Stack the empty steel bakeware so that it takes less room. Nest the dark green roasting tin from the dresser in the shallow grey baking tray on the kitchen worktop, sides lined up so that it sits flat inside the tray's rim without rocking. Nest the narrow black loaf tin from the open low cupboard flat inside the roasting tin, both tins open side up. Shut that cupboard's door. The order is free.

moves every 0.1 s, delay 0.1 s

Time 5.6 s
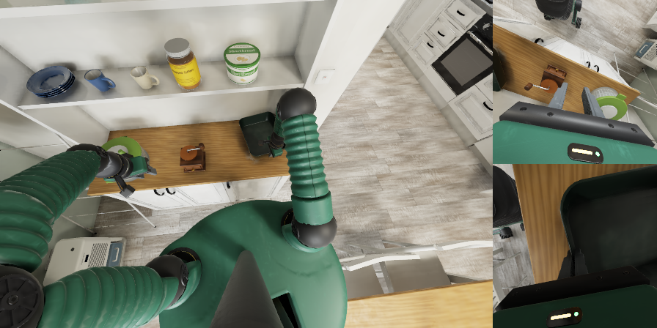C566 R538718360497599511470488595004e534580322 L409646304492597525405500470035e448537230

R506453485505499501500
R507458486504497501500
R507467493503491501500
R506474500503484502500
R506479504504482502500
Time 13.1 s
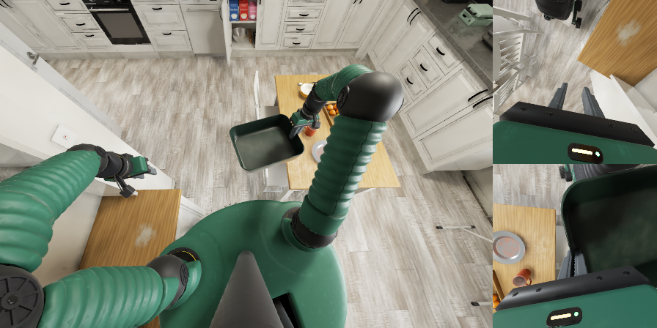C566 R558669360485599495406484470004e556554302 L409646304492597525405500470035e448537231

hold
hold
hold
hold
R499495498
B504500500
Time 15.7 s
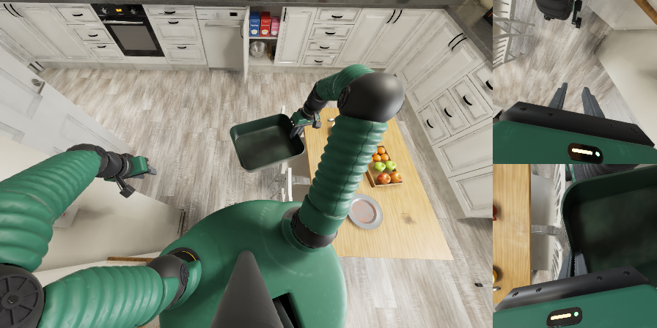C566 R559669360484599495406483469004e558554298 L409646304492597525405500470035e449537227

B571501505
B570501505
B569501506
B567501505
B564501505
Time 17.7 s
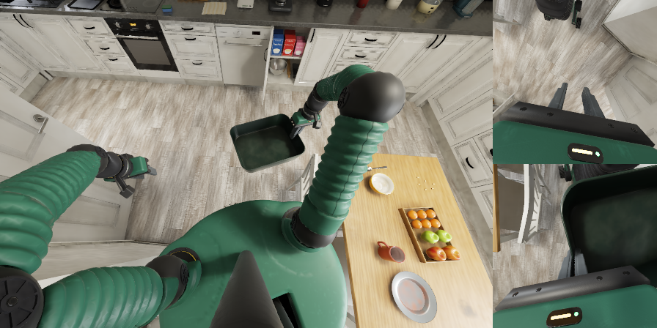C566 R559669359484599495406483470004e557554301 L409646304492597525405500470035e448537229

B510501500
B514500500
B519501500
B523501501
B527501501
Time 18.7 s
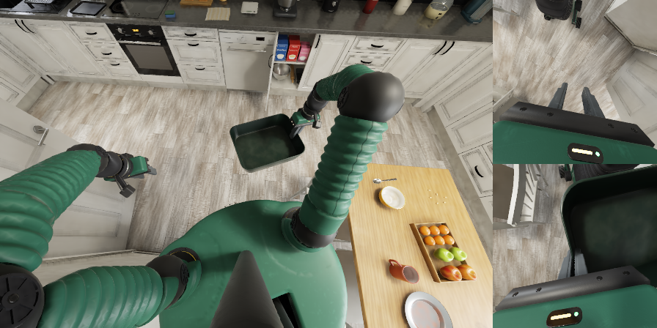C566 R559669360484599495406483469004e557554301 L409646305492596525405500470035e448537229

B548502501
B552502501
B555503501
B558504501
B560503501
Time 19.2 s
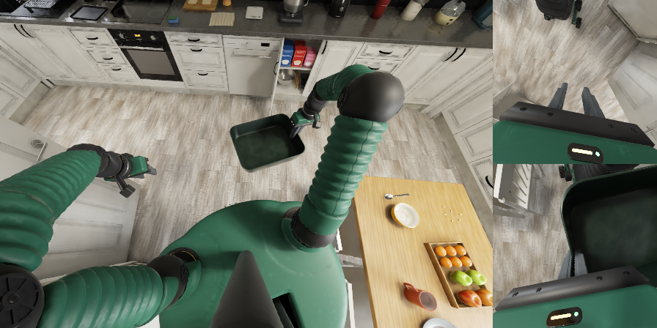C566 R559669360484599495406483469004e557554300 L409646305492597525405500470035e448537228

B562503502
B564504502
B567504501
B569503502
B570503502
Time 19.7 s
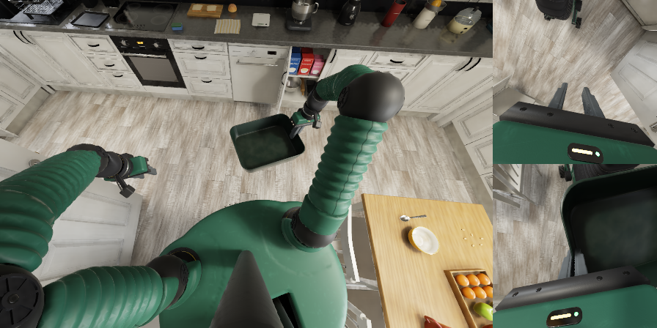C566 R559669360484599495406483469004e558554299 L409646305492597525405500470035e449537228

B571504502
B572504502
B573504501
B573504501
B574504502
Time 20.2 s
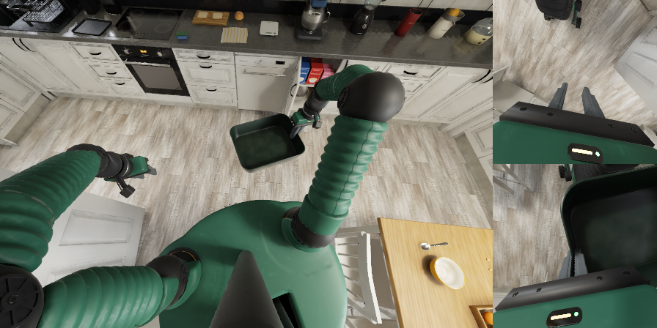C566 R559669360484599495406483469004e558554298 L409646304492597525405500470035e449537227

B574504502
B574504502
B573504502
B573504502
B572504502
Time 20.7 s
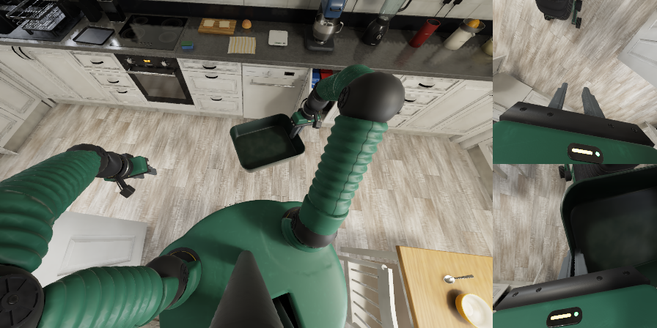C566 R559669360484599495406483470004e556554302 L409646304492597525405500470035e448537230

B571504501
B569504501
B568503502
B566503502
B564504501
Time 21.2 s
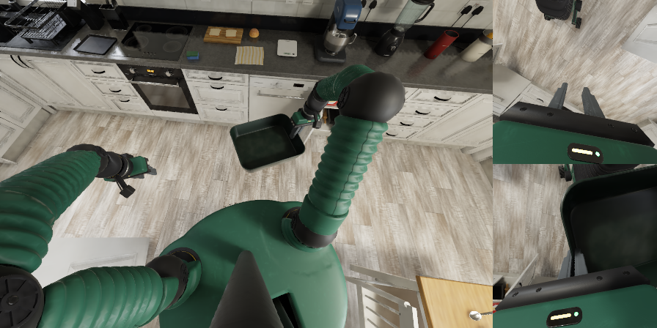C566 R559669360484599495406483470004e558554298 L409646304492597525405500470035e449537227

B562504501
B560503502
B557503502
B553503501
B550502501
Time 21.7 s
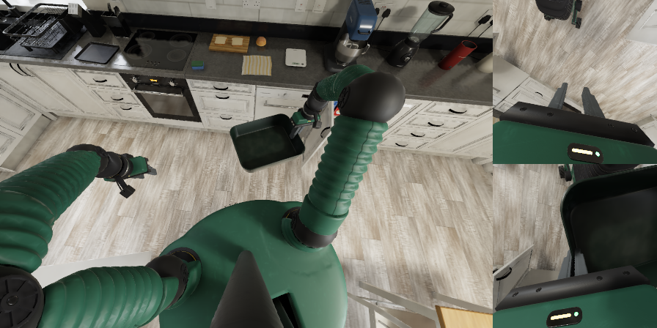C566 R559669360484599495406483470004e558554299 L409646304492597525405500470035e449537227

B548502501
B545502501
B541502501
B537502501
B533502501
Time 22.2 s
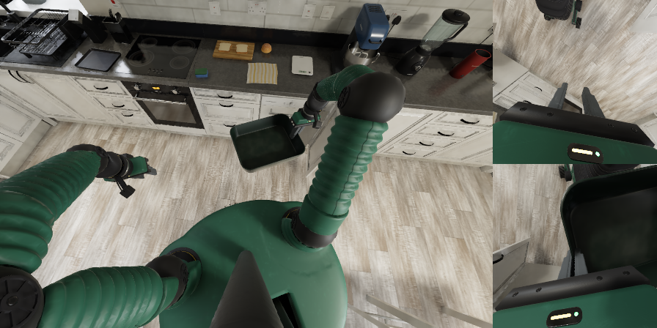C566 R559669360484599495406483470004e557554301 L409646304492597525405500470035e448537230

B530502501
B526502501
B522501500
B517501500
B513501500
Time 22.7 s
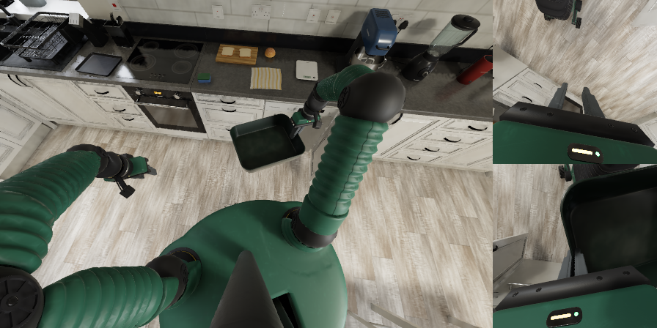C566 R559669360484599495406483470004e557554300 L409646304492597525405500470035e449537229

B509500500
B505500500
hold
B502502500
B505505500
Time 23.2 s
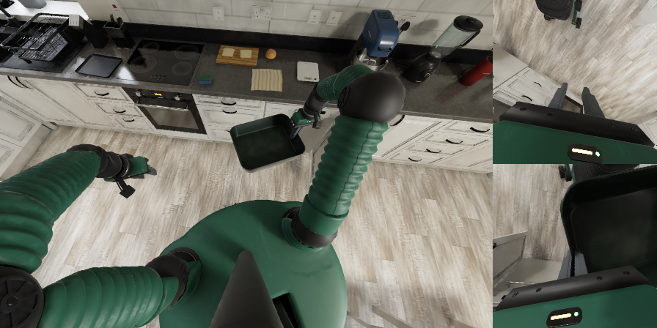C566 R559669360484599495406483470004e557554301 L409646304492597525405500470035e448537230

B507507499
B509509498
B512512498
B515515498
B517517497
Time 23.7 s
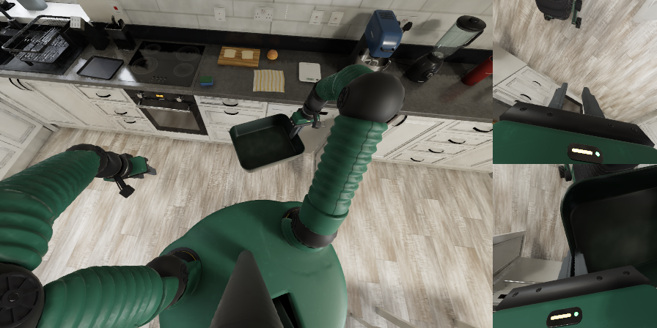C566 R558670360484599495406483469004e556554301 L408646304492597525405500470035e448537230

B520519496
B522521496
B524523496
B527526496
B529528495
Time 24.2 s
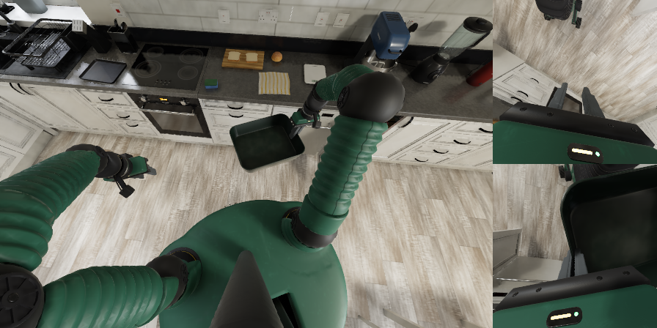C566 R558669360484599495406483469004e557554301 L408646304492597525405500470035e449537230

B531530494
B533532494
B535534494
B537535494
B539537494
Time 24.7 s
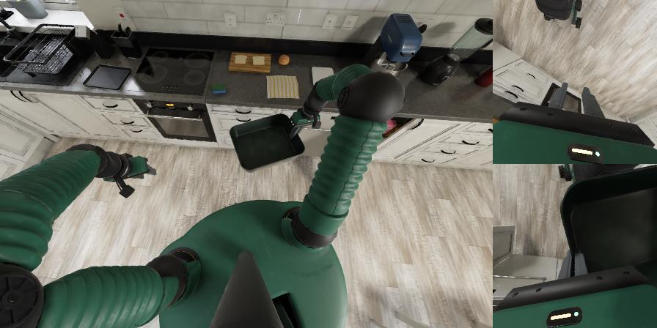C566 R558669360484599495406483469004e558554301 L408646304492597525405500470035e449537229

B541539493
B542541493
B544542493
B545544492
B546545492
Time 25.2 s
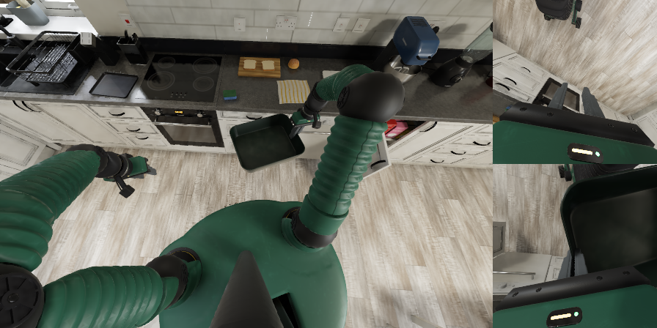C566 R558669360484599495406483469004e558554301 L408646304492597525405500470035e450537229

B548546492
B549547492
B550548492
B551549491
B552549491
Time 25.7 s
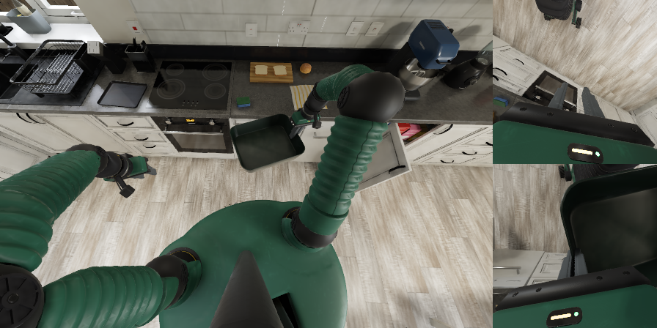C566 R558669360484599495406483469004e559554300 L408646304492597525405500470035e451537229

B553550491
B553551491
B553552491
B554551491
B554551491
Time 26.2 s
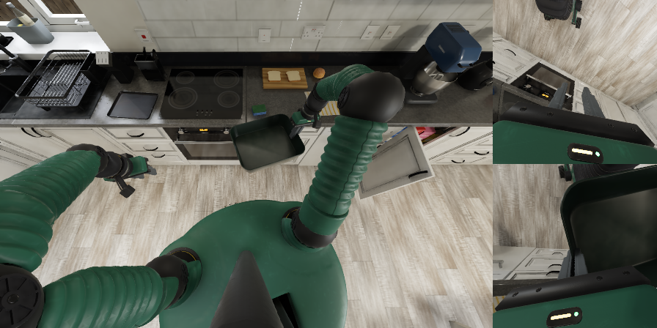C566 R559669360484599495406483470004e559554300 L409646304492597525405500470035e451537228

B554552491
B554552491
B554552491
B553551491
B553551491
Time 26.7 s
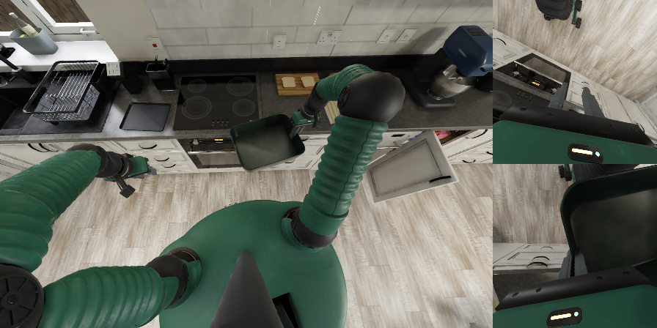C566 R559669360484599495406483469004e556554302 L409646304492597525405500470035e448537231

B552550491
B552550491
B551549492
B550548492
B549547492
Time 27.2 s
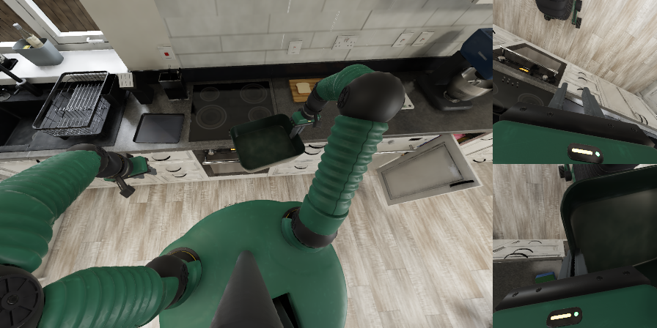C566 R559669360484599495406483469004e560554300 L409646304492597525405500470035e451537228

B548546492
B547545492
B545543492
B544542492
B542541493
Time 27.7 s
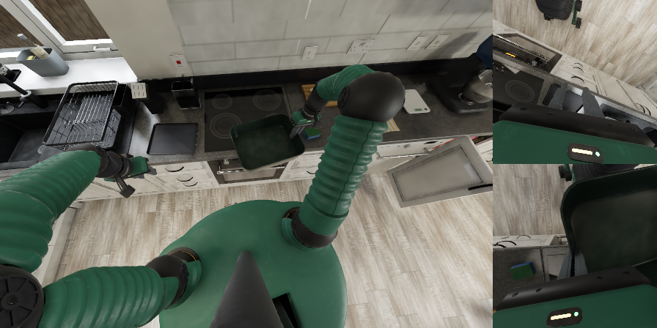C566 R559669360484599495406483470004e557554302 L409646304492597525405500470035e448537230

B541539493
B539537493
B537536494
B535534494
B533532494
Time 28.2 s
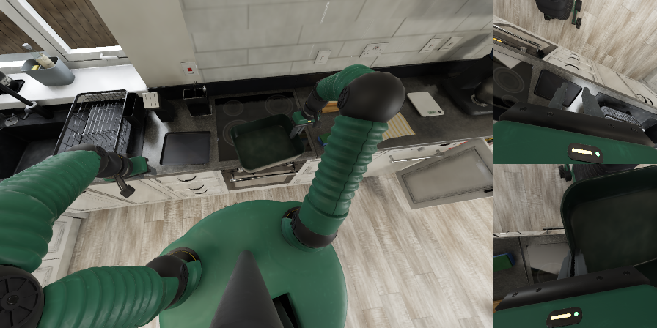C566 R559669360484599495406483470004e559554301 L409646304492597525405500470035e451537229

B531530495
B529528496
B527525496
B524523496
B522522496
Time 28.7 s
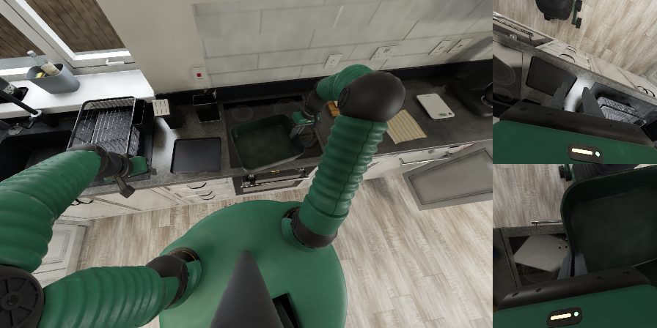C566 R559669360484599495406483470004e559554301 L409646304492597525405500470035e450537229

B520520496
B517517497
B515514498
B513512498
B510509498
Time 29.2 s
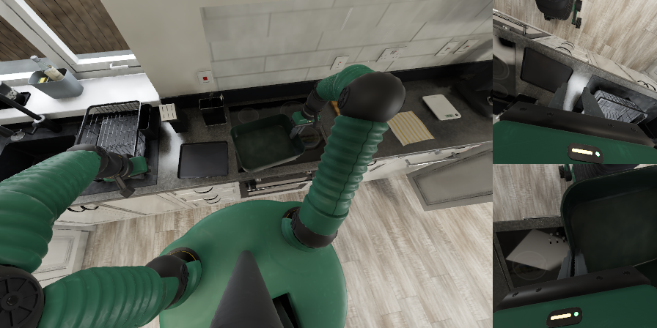C566 R559669360484599495406483470004e558554301 L409646304492597525405500470035e450537230

B507507499
B505505499
hold
hold
hold
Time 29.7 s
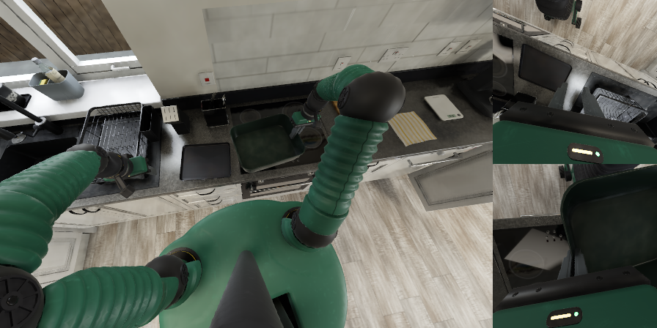C566 R559669360484599495406483470004e557554302 L409646304492597525405500470035e449537230

R479501497499502504500
R455507497499504504500
R440508496498504504500
R439507495498503505500
R441507495498503505500
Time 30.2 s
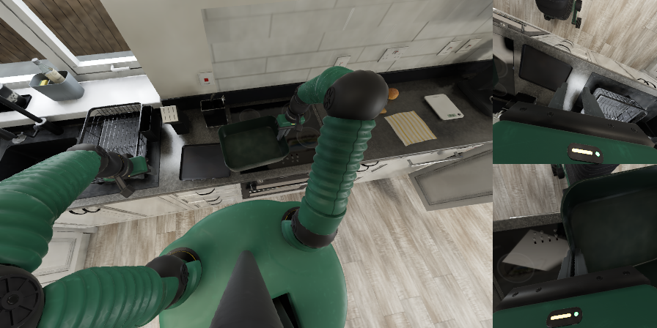C566 R541674360485599496404484476004e549554303 L409646304492597525405499470035e447537230

R443508495498504505500
R444508495498504505500
R444508495499503505500
R444508496499503505500
R444508496499503505500
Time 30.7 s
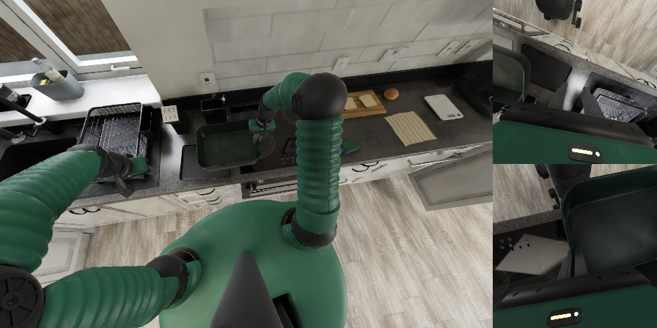C566 R512681359485599497402485484004e536557306 L409646304492597525405500470035e448537231

R444508496499503505500
R445508496500503505500
R451510496500504506500
R458512497500503506500
R471517498
